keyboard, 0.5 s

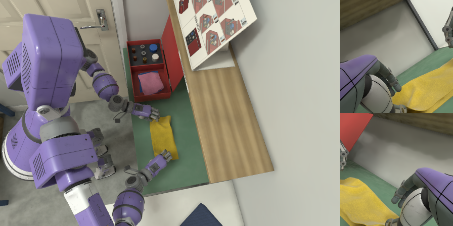R 74 1061 173, 34 81 48, 68 -56 46, 30, tips 15 25 124, 21 69 126, 4 69 125, -12 69 121. L 25 1068 365, 57 81 -13, -81 59 6, 25, tips 15 -27 124, 21 -67 125, 4 -67 125, -12 -67 122. Base. Camera 1113, 10 93 36, 99 -11 0

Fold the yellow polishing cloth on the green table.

R> a14 r15 s18 k3 q6 j3 x1 L> a22 r18 s1 i2 e5 j4 x1
